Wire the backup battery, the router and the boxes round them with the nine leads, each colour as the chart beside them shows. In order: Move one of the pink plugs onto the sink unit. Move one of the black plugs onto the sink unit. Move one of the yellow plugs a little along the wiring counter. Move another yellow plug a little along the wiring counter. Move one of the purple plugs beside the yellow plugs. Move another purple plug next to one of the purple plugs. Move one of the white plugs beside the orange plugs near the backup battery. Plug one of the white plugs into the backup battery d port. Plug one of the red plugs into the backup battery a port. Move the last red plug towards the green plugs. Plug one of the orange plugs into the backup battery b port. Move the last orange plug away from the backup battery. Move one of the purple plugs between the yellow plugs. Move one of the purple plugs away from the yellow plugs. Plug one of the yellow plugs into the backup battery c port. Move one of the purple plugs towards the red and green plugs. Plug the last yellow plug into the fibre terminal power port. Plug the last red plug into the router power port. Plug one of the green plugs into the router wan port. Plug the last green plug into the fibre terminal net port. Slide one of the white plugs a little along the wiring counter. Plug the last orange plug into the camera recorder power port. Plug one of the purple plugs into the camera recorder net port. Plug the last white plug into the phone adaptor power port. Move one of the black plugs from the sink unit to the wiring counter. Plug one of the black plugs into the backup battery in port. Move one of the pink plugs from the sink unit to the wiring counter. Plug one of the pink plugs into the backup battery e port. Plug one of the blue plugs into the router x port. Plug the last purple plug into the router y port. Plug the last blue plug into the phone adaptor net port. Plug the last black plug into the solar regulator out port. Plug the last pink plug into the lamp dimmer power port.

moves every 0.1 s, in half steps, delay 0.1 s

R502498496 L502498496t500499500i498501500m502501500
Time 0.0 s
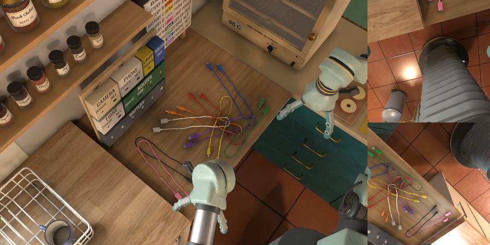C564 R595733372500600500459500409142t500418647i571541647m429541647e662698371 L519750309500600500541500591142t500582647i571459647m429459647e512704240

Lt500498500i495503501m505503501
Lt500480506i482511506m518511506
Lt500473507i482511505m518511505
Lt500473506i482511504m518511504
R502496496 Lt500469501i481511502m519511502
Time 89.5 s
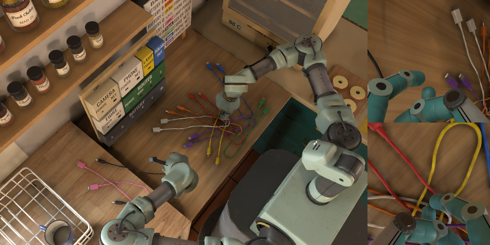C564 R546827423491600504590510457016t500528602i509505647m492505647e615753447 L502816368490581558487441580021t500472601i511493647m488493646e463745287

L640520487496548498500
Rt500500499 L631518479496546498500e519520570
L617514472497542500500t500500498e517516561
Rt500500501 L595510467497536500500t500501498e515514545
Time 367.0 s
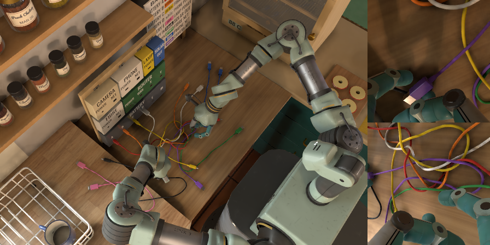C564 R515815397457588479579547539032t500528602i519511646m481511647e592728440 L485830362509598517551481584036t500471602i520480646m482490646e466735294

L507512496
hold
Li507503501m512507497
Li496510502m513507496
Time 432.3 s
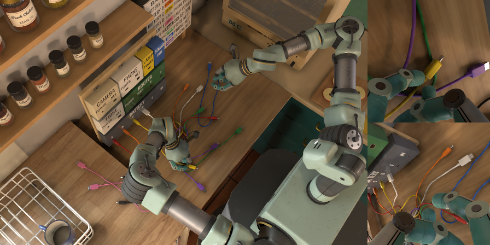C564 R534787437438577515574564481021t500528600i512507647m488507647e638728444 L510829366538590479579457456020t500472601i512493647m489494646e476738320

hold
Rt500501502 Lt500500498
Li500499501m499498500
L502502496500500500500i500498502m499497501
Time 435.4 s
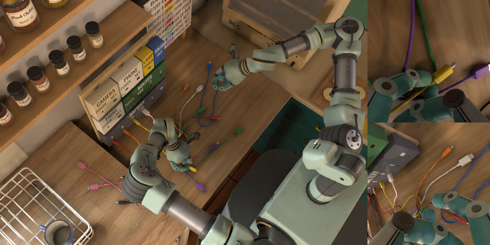C564 R534787437438577515574564481020t500527600i512507647m488507647e638728444 L510830366537590479579457456014t500472601i508500645m492498645e476738320

Rt500501502
Rt500501502
hold
Rt500499498
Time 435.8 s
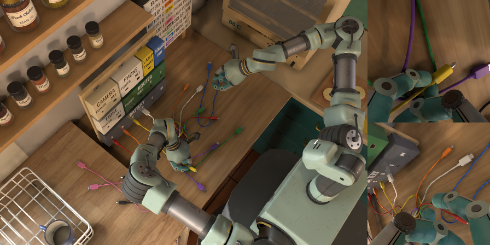C564 R534788437438577515574564481021t500528602i512507647m488507647e638728444 L510830366537590479579457456014t500472601i508500645m492498645e476738320

L502494496
L502488496
L502478496
L503464497500494500500
Rt500500501 L500456497499488498500
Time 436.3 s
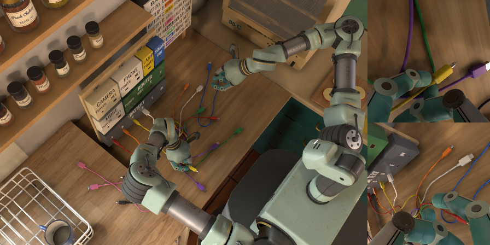C564 R534788437438577515574564481020t500527600i512507647m488507647e638728444 L510827366537590480579457456014t500472601i508500645m492498645e476736319

Rt500501501 L494454500499476496500
Rt500501502 L488456502498466494500
Rt500501502 L484460503496456493500
L483462504498450491500
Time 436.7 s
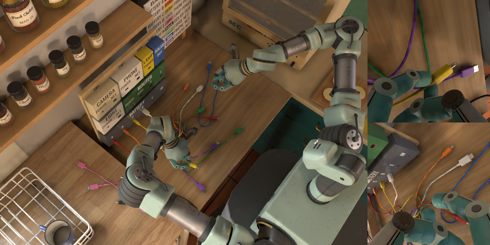C564 R534787437438577515574564481021t500528602i512507647m488507647e638728444 L509820367542589485584455470014t500472601i508500645m492498645e474733315

Rt500500498 L481464505498448491500
Rt500499497 L481464505501448492500
Rt500499498 L481466505501448492500
L480466504501448492500
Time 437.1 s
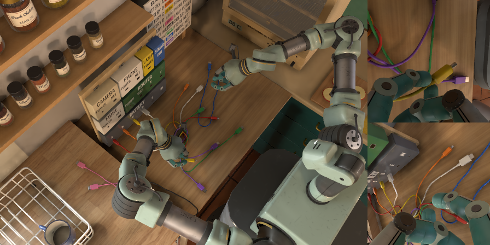C564 R534788437438577515574564481021t500528600i512507647m488507647e638728444 L506815369549587498587451495014t500472601i508500645m492498645e470733307

L477466504504450492500e483490449
Rt500500501 L477466504508450494500
L476466502512450495500
Rt500501502 L476466502513452497500
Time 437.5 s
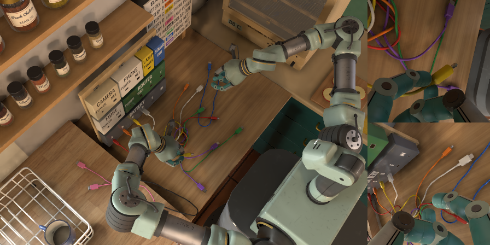C564 R534788437438577515574564481021t500528601i512507647m488507647e638729444 L503810370551585514583447518014t500472601i508500645m492498645e467730297

L476464502517452499500
L474466503517452501500
Rt500500498 L473466502518452503500
Rt500499498 L473468502517452504500
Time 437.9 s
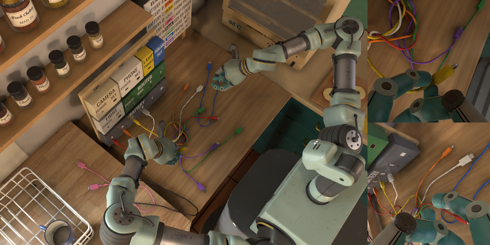C564 R534787437438577515574564481021t500529602i512507647m488507647e638729444 L498805372544583535576445534014t500472601i508500645m492498645e466727287

Rt500499498 L473470502518452506500
L473470502516452507500
L470470502518452509500e512448474
Rt500500501 L472472500515454508500e516444484
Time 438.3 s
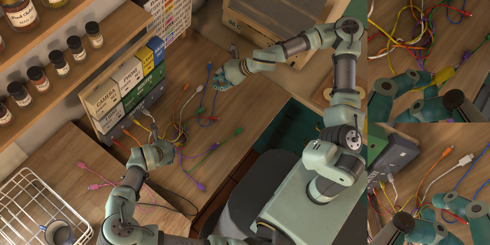C564 R534787437438577515574564481021t500528600i512507647m488507647e638729444 L493800373530580552567444548014t500472601i508500645m492498645e467720280

L474474501513456510500e516450494
Rt500501502 L479478500512460508500e512466495
L480480501509460508500e498502486
L477480501511458509500e485538473
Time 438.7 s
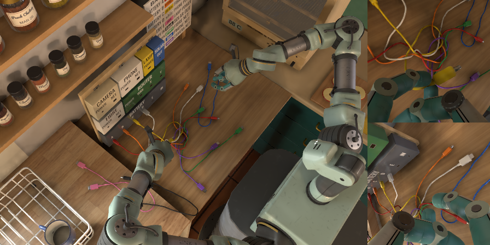C564 R534787437438577515574564481021t500528602i512507647m488507647e638728444 L488797373513577562558443558014t500472601i508500645m492498645e469714278

Rt500499498 L473478502510454512500e482554479
L466476503510450515500
L464474504510450515500
L464476504509450516500
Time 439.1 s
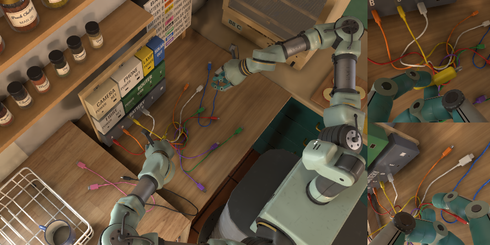C564 R534787437438577515574564481020t500527600i512507647m488507647e638729444 L483794374491574566545444569014t500472601i508500645m492499644e466721275

L467478504509450516500
Rt500500501 L467480504507450518500
Rt500501501 L467482504506450516500e510488562
Rt500501502 L463484502503450516500
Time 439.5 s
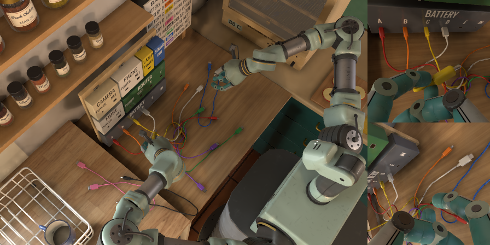C564 R534787437438577515574564481021t500528600i512507647m488507647e638729444 L477791375467570563530444577014t500472601i508500645m492499644e466722280

Rt500501502 L463484502501450517500
L460484502499448517500
Rt500500498 L460484502497448515500
Rt500499497 L456484503496448511500e535466583
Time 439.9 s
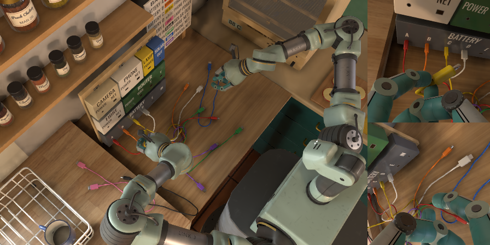C564 R534788437438577515574564481021t500529602i512507647m488507647e638728444 L470789376445566551512446583014t500472601i508500645m491499644e469717292

Rt500499498 L456486503495448509500e536466577
L453488503494448508500
L453488503492448506500
Rt500500501 L452488501492448506500
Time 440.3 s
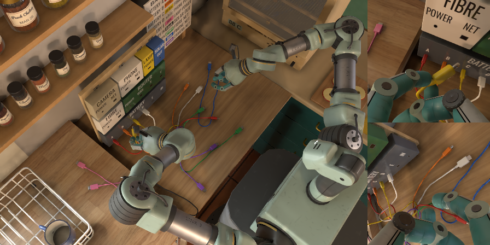C564 R534788437438577515574564481021t500528600i512507647m488507647e638729444 L462787376430565531490449585014t500472601i508500645m491499644e475713304

L450488503491448505500
Rt500501502 L450490503490450503500
L457494505487452500500
L467500507485456494500
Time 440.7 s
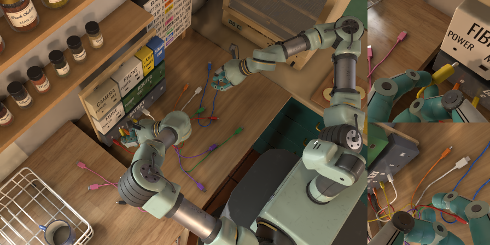C564 R534788437438577515574564481021t500528602i512507647m488507647e638728444 L453786376424565506467453582014t500472601i508500645m491499644e480713314

Rt500500498 L482506513481460487500
Rt500499498 L495512519479466481500
L502518522481474477500
L498520523485482479500
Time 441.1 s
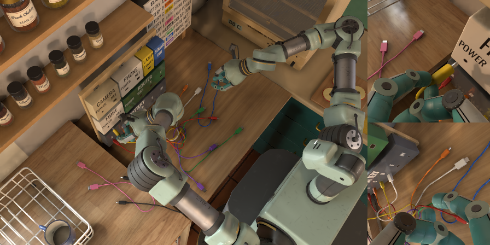C564 R534788437438577515574564481021t500528600i512507647m488507647e638728444 L451788378431570484447466578014t500472601i508500645m491499644e485716324

L491518518490490485500
Rt500500501 L486514512
L488508505
Rt500501502 L493502501
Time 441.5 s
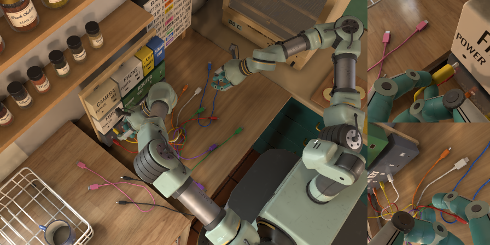C564 R534788437438577515574564481021t500528601i512507647m488507647e638728444 L450791381437574477441473576014t500472601i508500645m491499644e486721329

L497498500500500500500
hold
Rt500500498
hold
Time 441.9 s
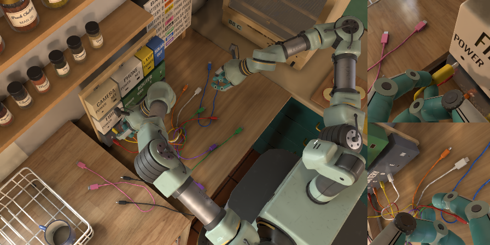C564 R534787437438577515574564481021t500528601i512507647m488507647e638728444 L449792382437574477441473576014t500472601i508500645m491499644e487721329

Rt500499498 L499498496
L494500500499498496500
L488502502496496493500
Rt500500501 L490502503
L493502501498498494500
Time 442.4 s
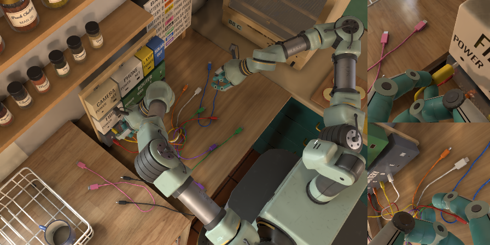C564 R534787437438577515574564481021t500528600i512507647m488507647e638728444 L448792382439575476440476576014t500472601i508500645m491499644e487723330

Rt500501502
hold
hold
Rt500499498
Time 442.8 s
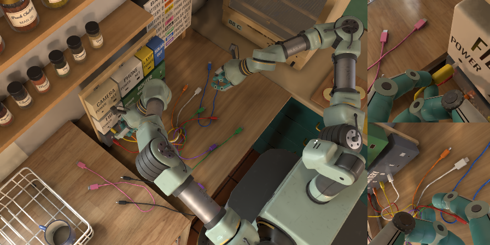C564 R534788437438577515574564481021t500529602i512507647m488507647e638728444 L448792382440576475439477576014t500472601i508500645m491499644e487723330

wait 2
L499498498500500503500
L496500501
Rt500500501 L493502501
Rt500501501 L491504502
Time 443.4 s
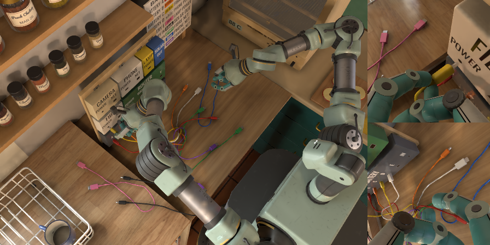C564 R534787437438577515574564481020t500527600i512507647m488507647e638728444 L447793383440575475439477576014t500472601i508500645m491499644e488724331

Rt500501502 L491502502
Rt500501502 L494498502
L496496501501502502500
Rt500499498
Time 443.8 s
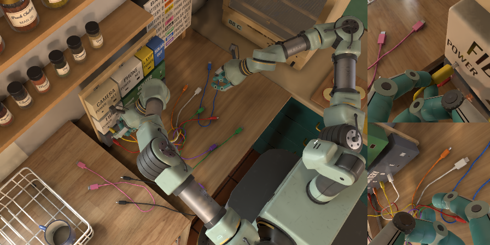C564 R534787437438577515574564481021t500528602i512507647m488507647e638728444 L446793383439575474439477576014t500472601i508499645m491498645e488725332

hold
hold
hold
L497496497
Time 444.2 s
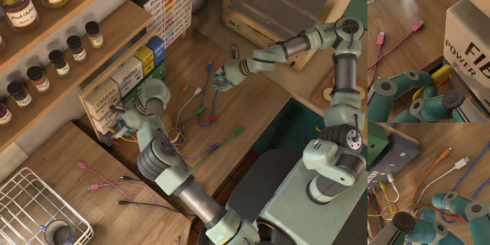C564 R534787437438577515574564481020t500527600i512507647m488507647e638728444 L446793384439575475440476576014t500472601i508498645m491498645e488725332

Rt500500501 L496494498
Rt500501501 L497492500
Rt500501502 L500494503
Rt500501502 L500498503
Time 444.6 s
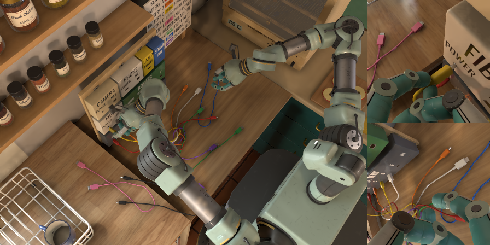C564 R534787437438577515574564481021t500528601i512507647m488507647e638728444 L446793384439575475440476576014t500472601i508498645m491497645e488724332

L497502503
Rt500499498 L494502500
L492500496
hold
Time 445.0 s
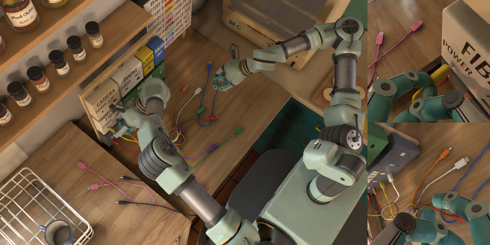C564 R534787437438577515574564481021t500528601i512507647m488507647e638728444 L446793384439575475440476576015t500472601i508497645m491497645e488725332

L495496497
L497496500
Rt500500501
Rt500501501 L497496500
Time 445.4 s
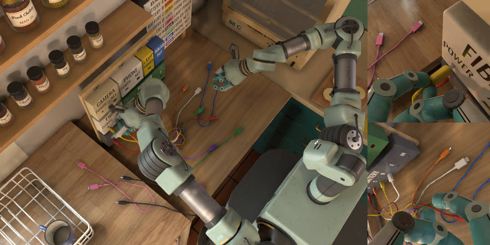C564 R534787437438577515574564481020t500527600i512507647m488507647e638728444 L446793384439575475440476576015t500472601i508497645m491497645e488725332

Rt500501502
Rt500501502
hold
Rt500499498 L496496498501502502500
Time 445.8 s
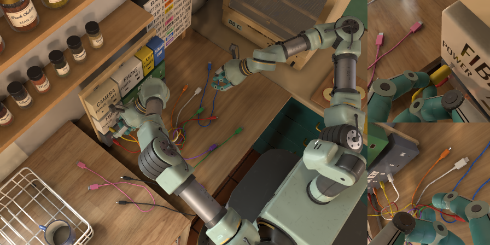C564 R534787437438577515574564481021t500528602i512507647m488507647e638728444 L446793384439575475440476576015t500472601i508497645m491497645e488725332

L495498497504504505500
L496498495509510511500
L495498494515516518500
L496498495518520521500e472494463
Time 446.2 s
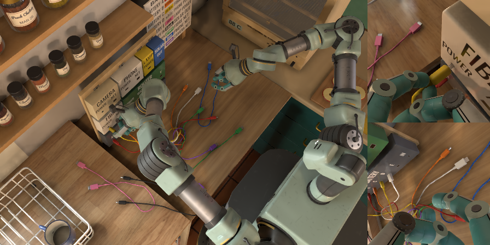C564 R534787437438577515574564481020t500527600i512507647m488507647e638728444 L445793384436574478442473577015t500472601i508497645m491496645e486724330

Rt500500501 L494496500518520521500
Rt500501501 L491496505514516514500
Rt500501502 L488494510
Rt500501502 L484492516505506503500
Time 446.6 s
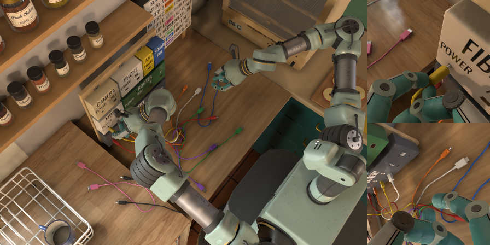C564 R534787437438577515574564481021t500528601i512507647m488507647e638728444 L445793384428569491453461579015t500472601i508495645m491495645e483723326

L480490520503504503500
Rt500500498 L478490521
Rt500499497 L474490519t500501499
Rt500499498 L477492516t500500499m513508492
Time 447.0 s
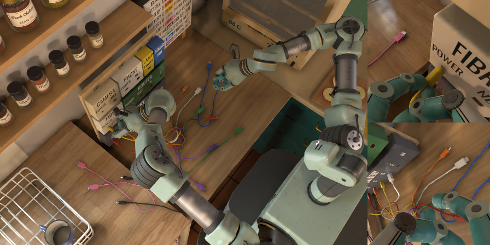C564 R534787437437576515574564481021t500529601i512507647m488507647e638728444 L444792387427568492455460580019t500472601i507490646m490492646e484724327

L476492515m513509493
L478494514t500500501
Rt500500501 Lt500500502
L487498506i487511492
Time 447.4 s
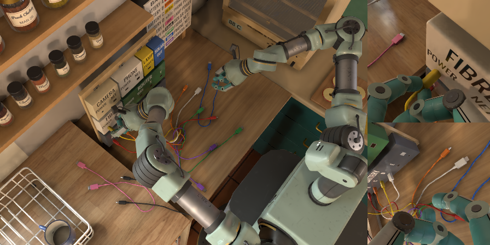C564 R535787436437576516574564481021t500528600i512507647m488507647e637728444 L443792388428569492454461580024t500472600i507486646m490487647e484725328

Rt500501502 L495500497
L501502486
L510504478
Rt500500498 L512502477
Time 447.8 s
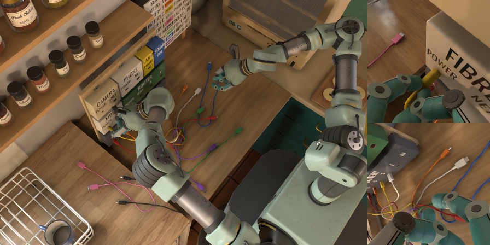C564 R534788437438577515574564481021t500528602i512507647m488507647e637728444 L443792387427568493455460580021t500472602i508489646m490490646e483724326

Rt500499498 Lt500500498
Rt500499498 Lt500500499m512504494
Li487503493
Lt500500501i488504493m511503495
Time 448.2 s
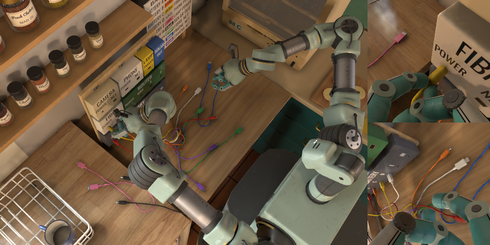C564 R534788437438577515574564481021t500528600i512507647m488507647e638728444 L444793385427568494456459580015t500472601i507495645m490497646e483722325

Rt500500501 Li488504493
Lt500500501i504498499m496497500
Rt500501502 Li506495500m494495500
Lt500500498i505494499m495494499
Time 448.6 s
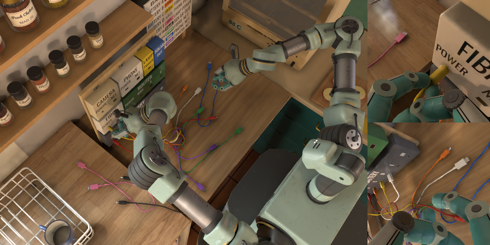C564 R534787437438577515574564481021t500528601i512507647m488507647e638728444 L444793385427568493456459580017t500472602i508496644m488498646e483722325

Li506494500m495494499
Rt500500498 Li502499502m500498501
Rt500499498 Li500501502m503500501
hold
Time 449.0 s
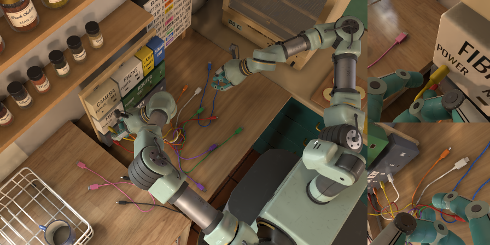C564 R534787437438577515574564481021t500529601i512507647m488507647e638728444 L445793385427568493455459580026t500472600i514491645m484492645e483722325

Lt500500501i498502501m504501501
hold
Rt500500501 Lt500500502
Lt500500502
Rt500501502
Lm502501499
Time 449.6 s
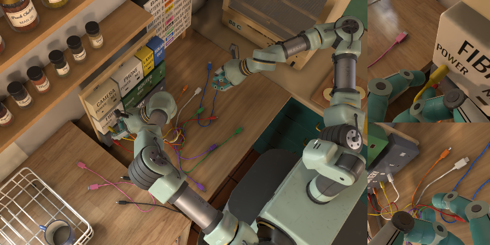C564 R534788437438577515574564481021t500528601i512507647m488507647e638728444 L445793385427568493456459580021t500472602i512493646m487493647e483722325

Lt500500498m503501498
Rt500500498
R499498496500502500500t500499498 L503494497m503502498
R498498491500508500500t500499498 L512488498
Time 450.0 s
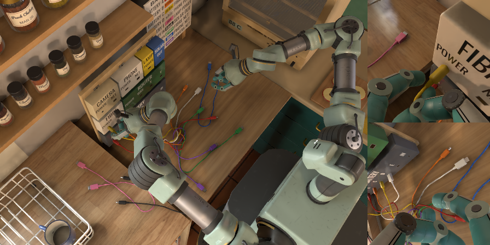C564 R534788437438577515574564481021t500528601i512507647m488507647e638728444 L445793385427568493456459580021t500472601i512493646m489493646e483722325

R495500488500518500500 L522474498t500500501m502501499
R492500481500530500500 L535460494504502499500m502501500
R488502479500540500500t500500501 L537444479507504496500t500500502m500500501
R484504474500546500500 L534434453515510493500m499499501
